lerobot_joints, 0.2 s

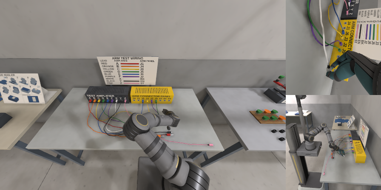R joints -57 68 -62 128 -21 -51 11, 520 -41 67, 47 -52 -71, 74 68 -1, 2, tips 13 27 104, 14 47 106, 5 37 53. Torso joints 584. Base. Camera 21 161 760, 71 2 -70, 3 -100 0
{"j1.pos": -57.2, "j2.pos": 67.9, "j3.pos": -61.5, "j4.pos": 128.0, "j5.pos": -21.0, "j6.pos": -51.3, "j7.pos": 10.6, "grip.pos": 3, "thumb_x.pos": 12.7, "thumb_y.pos": 27.1, "thumb_z.pos": 104.5, "index_x.pos": 13.9, "index_y.pos": 46.7, "index_z.pos": 105.6, "middle_x.pos": 5.4, "middle_y.pos": 37.0, "middle_z.pos": 53.1, "t1.pos": 584.4, "forward.pos": 0.0, "left.pos": 0.0, "turn_left.pos": 0.0}

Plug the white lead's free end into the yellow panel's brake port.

{"j1.pos": -48.0, "j2.pos": 70.3, "j3.pos": -63.3, "j4.pos": 120.1, "j5.pos": -32.2, "j6.pos": -64.5, "j7.pos": 8.6, "grip.pos": 0, "thumb_x.pos": 13.5, "thumb_y.pos": 37.1, "thumb_z.pos": 101.8, "index_x.pos": 15.5, "index_y.pos": 35.8, "index_z.pos": 101.6, "middle_x.pos": 5.3, "middle_y.pos": 37.0, "middle_z.pos": 53.0, "t1.pos": 583.8, "forward.pos": 0.1, "left.pos": 0.0, "turn_left.pos": 0.0}
